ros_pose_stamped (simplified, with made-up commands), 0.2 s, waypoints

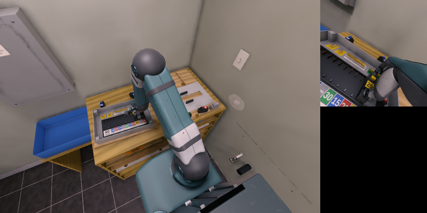R 560 101 97, 2 19 -98, 100 -10 0, 26, tips 14 18 124, 15 74 125, 6 45 62. Base. Head -24 54. Camera 6 143 870, 54 -24 -81, -41 -91 0
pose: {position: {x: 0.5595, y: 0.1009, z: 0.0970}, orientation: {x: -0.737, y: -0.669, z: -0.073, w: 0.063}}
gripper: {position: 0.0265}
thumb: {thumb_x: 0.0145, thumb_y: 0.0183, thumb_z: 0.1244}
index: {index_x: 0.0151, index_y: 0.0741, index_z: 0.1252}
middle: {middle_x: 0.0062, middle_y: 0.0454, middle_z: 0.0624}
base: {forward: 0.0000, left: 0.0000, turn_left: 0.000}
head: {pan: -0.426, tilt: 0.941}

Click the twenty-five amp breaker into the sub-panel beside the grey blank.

pose: {position: {x: 0.5595, y: 0.1011, z: 0.0925}, orientation: {x: -0.737, y: -0.669, z: -0.073, w: 0.064}}
gripper: {position: 0.0113}
thumb: {thumb_x: 0.0160, thumb_y: 0.0293, thumb_z: 0.1231}
index: {index_x: 0.0161, index_y: 0.0635, index_z: 0.1234}
middle: {middle_x: 0.0062, middle_y: 0.0455, middle_z: 0.0622}
base: {forward: -0.0001, left: 0.0000, turn_left: 0.000}
head: {pan: -0.425, tilt: 0.940}
